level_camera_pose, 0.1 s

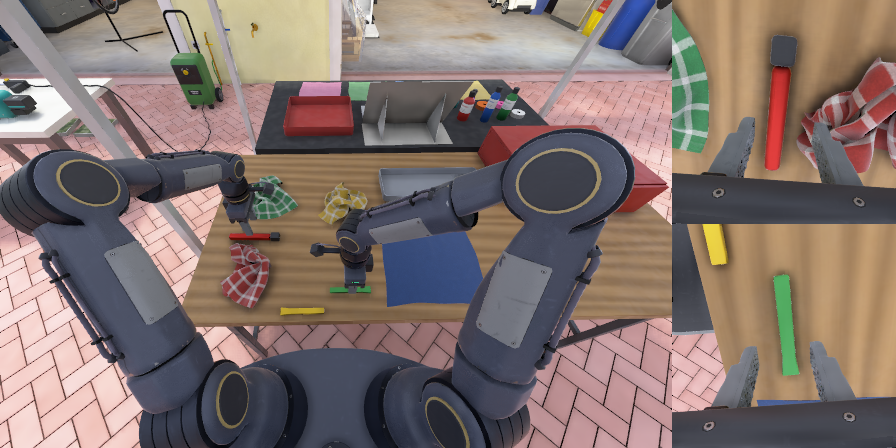R 43 620 295, 0 100 0, -1 0 100, 44. L -264 605 477, 0 100 0, 1 0 -100, 49. Base. Head 0 52. Camera 693, 0 78 62, 100 0 0
R511655324500600500499500600044 L434651369500600500501500400049 B500500500 E500500

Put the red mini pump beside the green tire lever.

R511657324500600500500500600037 L434654370500600500500500400043
